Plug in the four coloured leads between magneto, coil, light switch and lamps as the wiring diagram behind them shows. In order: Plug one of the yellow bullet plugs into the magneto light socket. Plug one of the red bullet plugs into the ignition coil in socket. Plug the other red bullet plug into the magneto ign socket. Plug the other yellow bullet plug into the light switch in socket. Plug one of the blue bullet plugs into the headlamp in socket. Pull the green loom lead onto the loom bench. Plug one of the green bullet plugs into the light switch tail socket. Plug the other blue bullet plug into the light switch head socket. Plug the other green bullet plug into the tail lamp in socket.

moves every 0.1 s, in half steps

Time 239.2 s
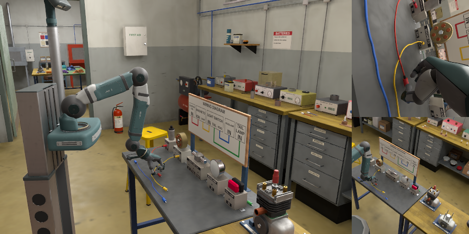C515 R474678613536589471565499576012t517528605i517566606m506543573e451542608

R504522496t500499500i500499500m500500501
R504516496t501504499i501494499m500500498
Rt500498501i500500501m500500501
Rt500498501i500502501m500500501
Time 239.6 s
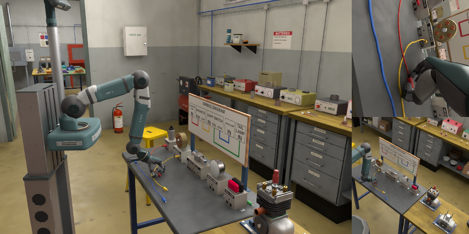C515 R475681613536589471565499576008t518530605i518563606m506543573e452546608

hold
R500500500
Rt500504501i500496501
R500502500i500496501
R500504500t500504500i500496500
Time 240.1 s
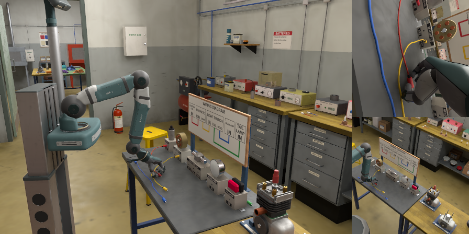C515 R475681613536589471565499576009t517529606i518564608m506543574e452546608

Rt500503500i500495500
R500504500500500500500
Ri501495500
Rt501500499i501498499
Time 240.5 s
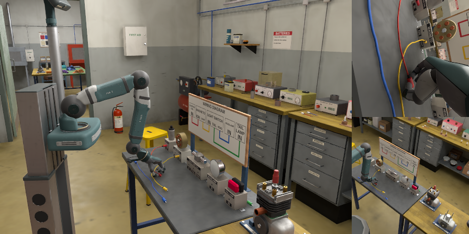C515 R475681613536589471565498576004t517533607i518560608m506543574e452546608

Rt502508495i502492495m500500498
Rt503515491i503486491m500500497
Rt503517491i503485492m500500497
R498490498t502518490i503484491m500500497
